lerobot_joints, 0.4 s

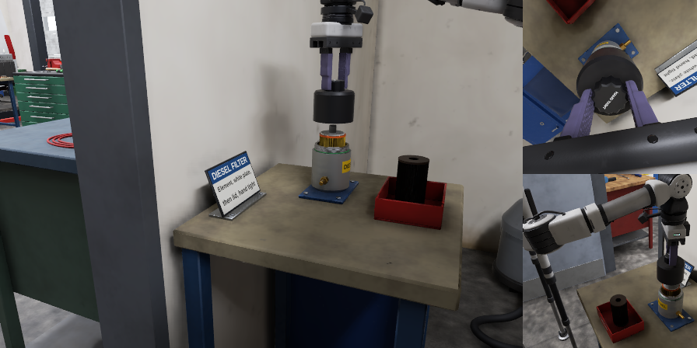R joints -14 101 -83 57 -83 102 -163, 716 439 245, -1 0 -100, -82 57 1, 41. Torso joints 656. Base. Camera -194 339 324, 92 27 -30, 28 -96 -1
{"j1.pos": -13.5, "j2.pos": 101.2, "j3.pos": -83.1, "j4.pos": 56.7, "j5.pos": -83.5, "j6.pos": 102.0, "j7.pos": -163.4, "grip.pos": 37, "t1.pos": 655.7, "forward.pos": 0.0, "left.pos": 0.0, "turn_left.pos": 0.0}

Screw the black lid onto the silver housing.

{"j1.pos": -12.3, "j2.pos": 97.3, "j3.pos": -85.4, "j4.pos": 59.5, "j5.pos": -85.7, "j6.pos": 97.6, "j7.pos": -162.6, "grip.pos": 28, "t1.pos": 655.8, "forward.pos": 0.0, "left.pos": 0.0, "turn_left.pos": 0.0}
